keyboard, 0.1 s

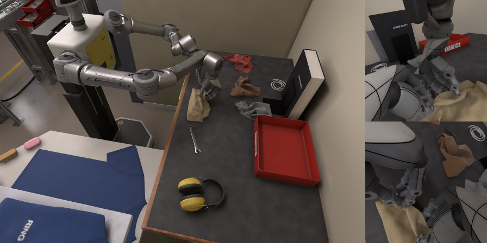R 114 839 858, -53 83 -14, 78 55 30, 23, tips 15 30 134, 25 68 136, 6 69 135, -11 69 132. L 105 811 930, -8 91 -40, -94 6 33, 0, tips 18 -47 133, 24 -57 135, 7 -57 134, -11 -53 131. Base. Camera 1820, -1 78 62, 100 1 0

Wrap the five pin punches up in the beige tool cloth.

R> d1 f1 l1 x7 thumb 0 2 0 index 0 -3 0 middle 0 -2 0 ring 0 -2 0
